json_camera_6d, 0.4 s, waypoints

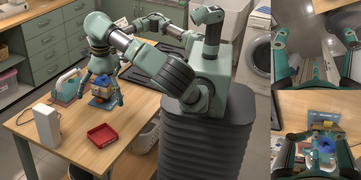R -128 -81 1698, 1 82 57, -76 38 -53, 20, tips 0 -18 146, 16 10 146, -16 8 146. L -106 7 1014, 1 82 57, 28 -55 79, 142, tips 0 82 147, 71 -41 147, -71 -41 147. Base. Camera 1060, 0 -82 -57
{"right": {"position": [-0.128, -0.081, 1.698], "rotation": [0.652, 0.427, -0.626, -0.758, 0.377, -0.533], "gripper": 0.020, "thumb": [0.000, -0.018, 0.146], "index": [0.016, 0.010, 0.146], "middle": [-0.016, 0.008, 0.146]}, "left": {"position": [-0.106, 0.007, 1.014], "rotation": [-0.960, -0.155, 0.233, 0.280, -0.550, 0.787], "gripper": 0.142, "thumb": [0.000, 0.082, 0.147], "index": [0.071, -0.041, 0.147], "middle": [-0.071, -0.041, 0.147]}, "base": [0.000, 0.000, 0.000]}

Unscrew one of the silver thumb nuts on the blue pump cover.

{"right": {"position": [-0.129, -0.081, 1.698], "rotation": [0.999, -0.032, 0.032, 0.045, 0.570, -0.820], "gripper": 0.005, "thumb": [0.000, -0.009, 0.142], "index": [0.005, 0.003, 0.141], "middle": [-0.006, 0.003, 0.141]}, "left": {"position": [-0.106, 0.007, 1.014], "rotation": [-0.960, -0.156, 0.232, 0.280, -0.550, 0.787], "gripper": 0.142, "thumb": [0.000, 0.082, 0.147], "index": [0.071, -0.041, 0.147], "middle": [-0.071, -0.041, 0.147]}, "base": [0.000, 0.000, 0.000]}
